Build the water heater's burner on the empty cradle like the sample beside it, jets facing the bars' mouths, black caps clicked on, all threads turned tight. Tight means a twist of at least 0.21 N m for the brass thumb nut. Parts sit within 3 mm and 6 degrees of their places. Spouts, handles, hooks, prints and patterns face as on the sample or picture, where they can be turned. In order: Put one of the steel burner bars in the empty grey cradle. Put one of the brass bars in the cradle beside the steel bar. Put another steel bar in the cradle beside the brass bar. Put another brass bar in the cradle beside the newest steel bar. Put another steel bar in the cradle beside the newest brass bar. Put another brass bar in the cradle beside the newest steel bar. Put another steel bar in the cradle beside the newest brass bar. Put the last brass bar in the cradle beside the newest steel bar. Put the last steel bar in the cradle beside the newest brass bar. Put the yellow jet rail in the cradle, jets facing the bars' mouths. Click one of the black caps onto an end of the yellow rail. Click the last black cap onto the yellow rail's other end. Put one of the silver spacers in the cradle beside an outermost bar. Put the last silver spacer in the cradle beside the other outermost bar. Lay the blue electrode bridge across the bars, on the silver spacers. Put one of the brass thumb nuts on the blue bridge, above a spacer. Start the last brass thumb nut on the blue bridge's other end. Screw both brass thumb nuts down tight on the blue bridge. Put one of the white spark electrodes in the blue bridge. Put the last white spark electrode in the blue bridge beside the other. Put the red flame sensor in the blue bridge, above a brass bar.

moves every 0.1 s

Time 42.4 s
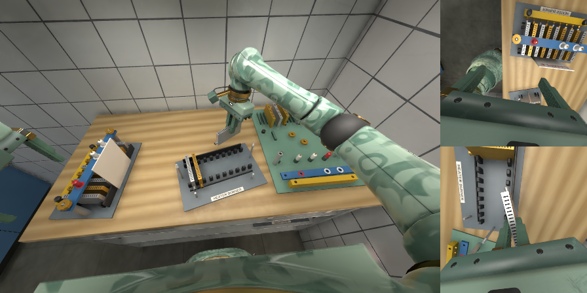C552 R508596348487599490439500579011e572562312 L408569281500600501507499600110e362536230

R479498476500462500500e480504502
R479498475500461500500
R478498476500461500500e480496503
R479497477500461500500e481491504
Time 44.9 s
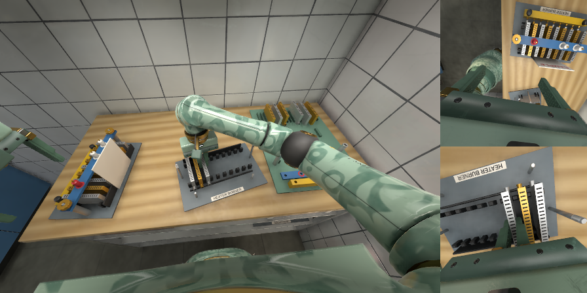C552 R484615322506599485406501467011e549572308 L408568281500600501507499600110e362536230

R500502499
hold
hold
R500500500500500500510
R500500500500500500506
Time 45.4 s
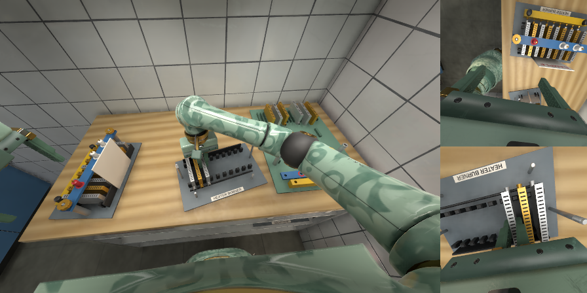C552 R484615322506599485406501467021e549572308 L408568281500600501507499600110e362536230

hold
hold
R501495499
R501487499
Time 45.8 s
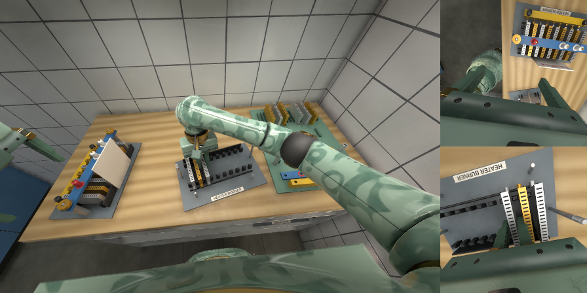C552 R484615322506599485406501467017e549572308 L408568281500600501507499600110e362536230

R503475502
R508463506e508475513
R519464515501500501507
R533476526502501501500
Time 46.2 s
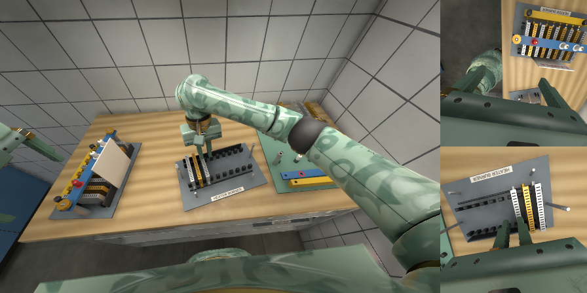C552 R487603324506599485406500467017e554562313 L408568281500600501507499600110e362536230

R545488535504502501500
R550496540507504502500e543496499
R551500541508505503500
R551500541509504502500
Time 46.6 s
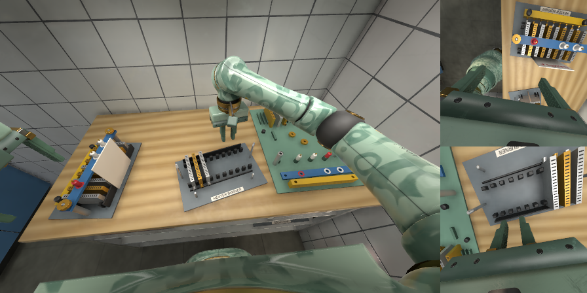C552 R509598342501600494404500472024e571561313 L408568281500600501507499600110e362536230

R552500542509504502500
R552500543509505502500
R552500542510505501500
R552499542510504501500e517510490
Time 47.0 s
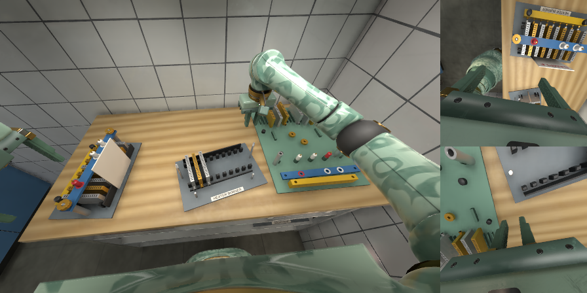C552 R531598361498600508402500478024e583564309 L408568281500600501507499600110e362536230

R552499542510505501500
R552500542510505501500
R552500542510504501500
R552500542510504501500
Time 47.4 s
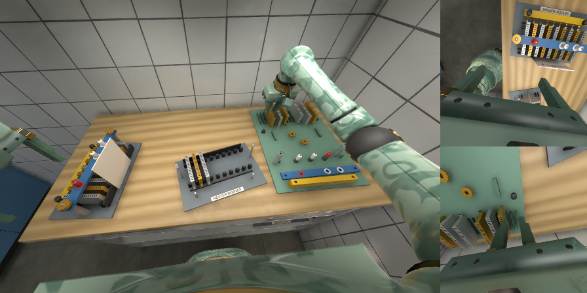C552 R551598377497598519401500484024e588566306 L408568281500600501507499600110e362536230

R550502540509504501500
R544508536507503500500
R533514527505502500500
R519516516
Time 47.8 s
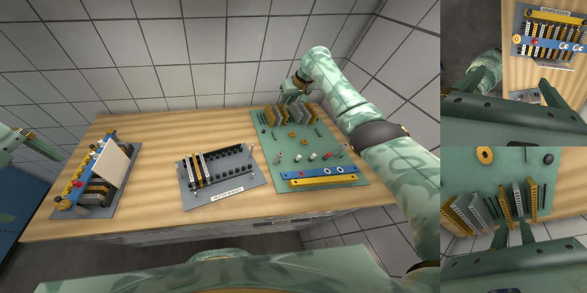C552 R573601394497595530401500489024e588562308 L408568281500600501507499600110e362536230

R509513507
R502506503
hold
hold
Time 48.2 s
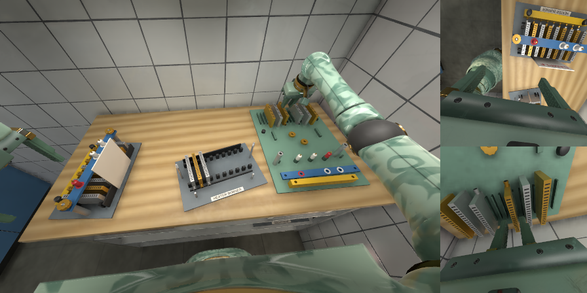C552 R575605397497595531401500489024e587562308 L408568281500600501507499600110e362536230

hold
R499507499
R499515499
R499520500
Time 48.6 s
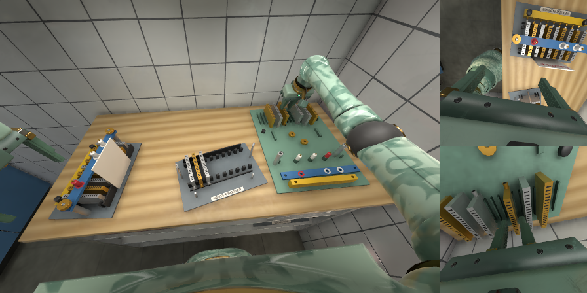C552 R575608396497595531401500490024e587564308 L408568281500600501507499600110e362536230

R500520500
R500514499
R500507499500501499476
hold
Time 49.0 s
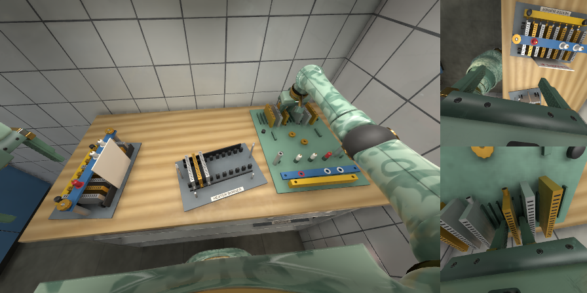C552 R575614396497595531401500490024e585565307 L408568281500600501507499600110e362536230

R500500500500500500500
hold
R500498500
R500491500
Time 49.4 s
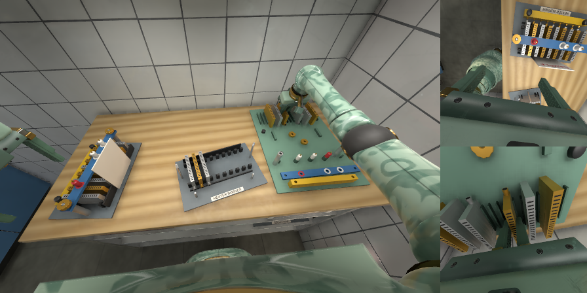C552 R575615397498595531401501490011e585565308 L408568281500600501507499600110e362536230

R500480499
R498465497
R493454493
R479459482
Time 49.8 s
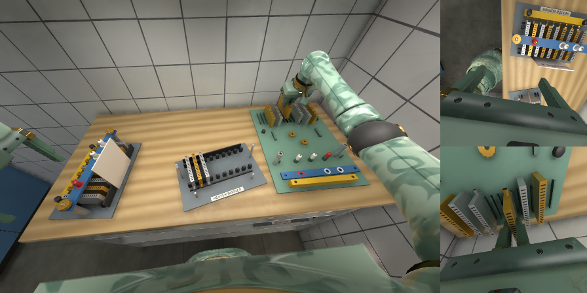C552 R574601395498595531401501490011e588562308 L408568281500600501507499600110e362536230

R466471470500499500500
R456481461499497500500
R452486457499495501500
R449489455499495501500
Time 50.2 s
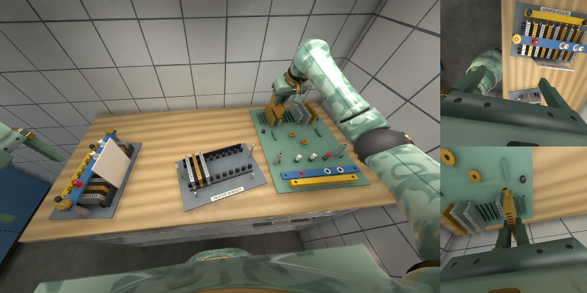C552 R556591380496595532401501486011e592566304 L408568281500600501507499600110e362536230

R449490455499495500500
R449489455499495500500
R449489455499495501500
R449492455499495501500
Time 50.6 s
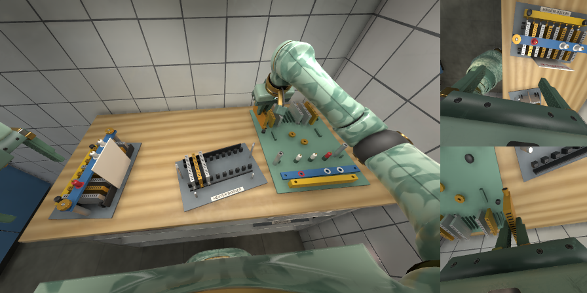C552 R537587363495595532402501480011e591566305 L408568281500600501507499600110e362536230

R448497454499495500500
R448506455499495500500
R449513455499495500500
R450517456499495501500e468510506
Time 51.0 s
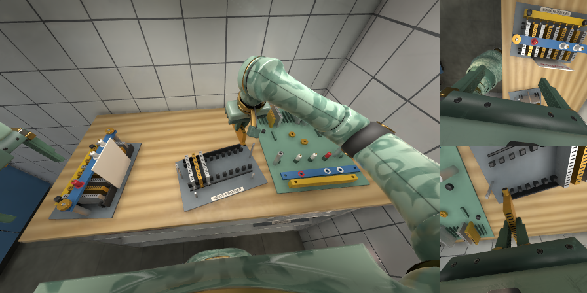C552 R513589342492595531404501473011e582564309 L408568281500600501507499600110e362536230

R452519457499495501500e464514504
R456522460499496500500e465515501
R462524466500497500500
R476523478
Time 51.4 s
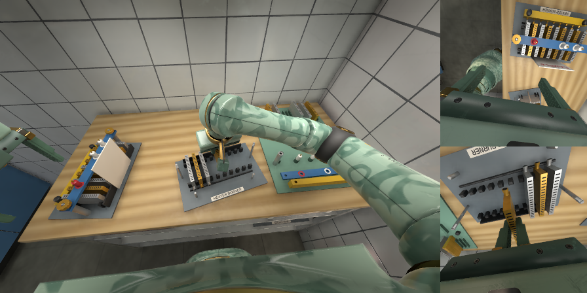C552 R494598325491595530406501467011e567570309 L408568281500600501507499600110e362536230

R490519490
R497511496
hold
hold
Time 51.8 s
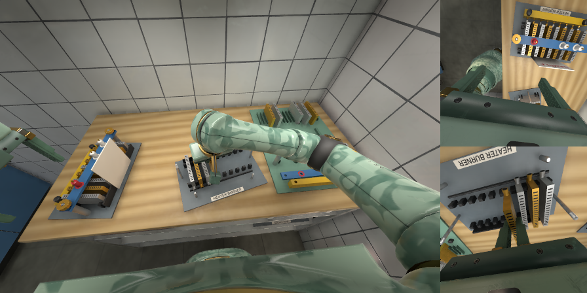C552 R491604322490595530406501467011e565575307 L408568281500600501507499600110e362536230

hold
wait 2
R501499500
hold
R501500500
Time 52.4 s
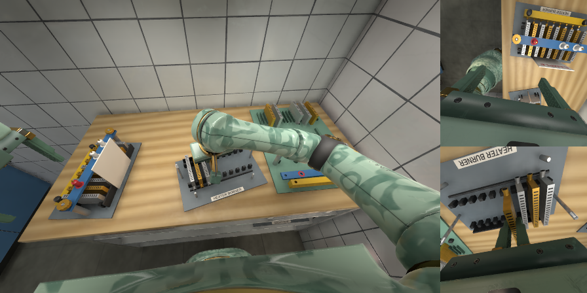C552 R491604322490595530406501467011e565574307 L408568281500600501507499600110e362536230

hold
hold
R500499500
R500501500
R500505499
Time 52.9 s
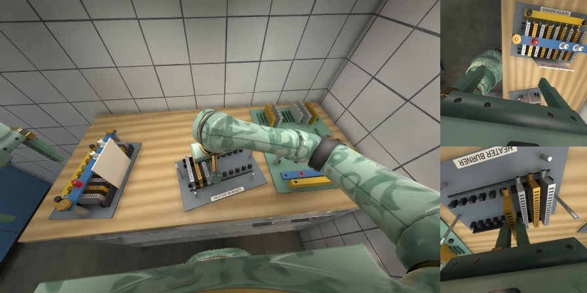C552 R491605322490595530406501467011e565575307 L408568281500600501507499600110e362536230

R500508499
R501510499
R501511499
R500513500
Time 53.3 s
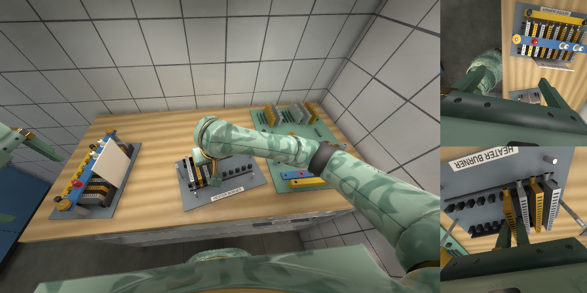C552 R491609322490595530406501467011e566578305 L408568281500600501507499600110e362536230

R500513500
R500511500e501511492
R500508499
R500505499
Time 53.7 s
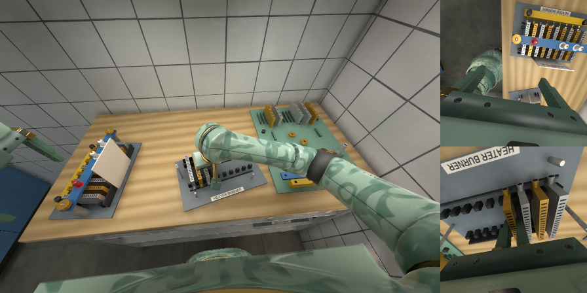C552 R491614322490595530406501467011e566582302 L408568281500600501507499600110e362536230

R500503499
R500501500
hold
hold
R501500500499500500510
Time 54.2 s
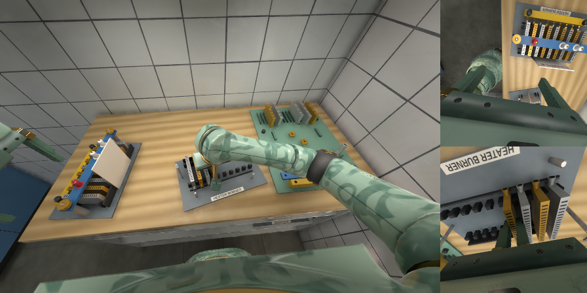C552 R491615322490595530406501467011e566583302 L408568281500600501507499600110e362536230

R501500500499500500506
hold
hold
R500495499
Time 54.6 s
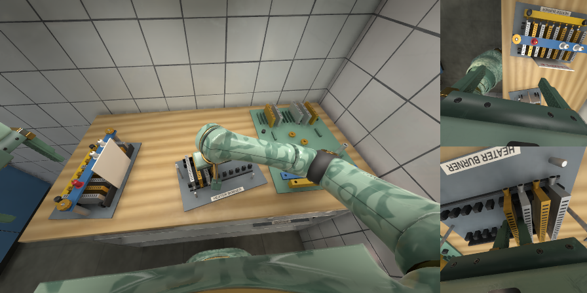C552 R491615322490595529406501467017e566583302 L408568281500600501507499600110e362536230

R500486499
R503474503
R508462508
R519464517500501500507e514475513
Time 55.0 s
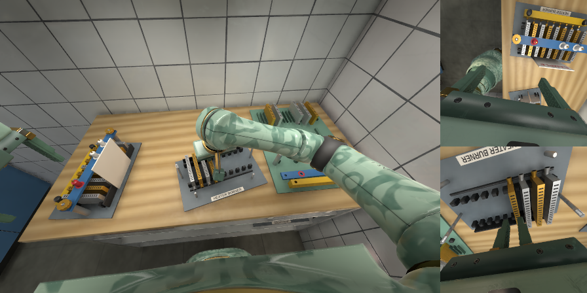C552 R494602325490595530406500467017e567575307 L408568281500600501507499600110e362536230

R532477530499502500500e525487503
R542490539498503500500e531496496
R548497544498504499500e531499493
R550500545498505499500e527499493
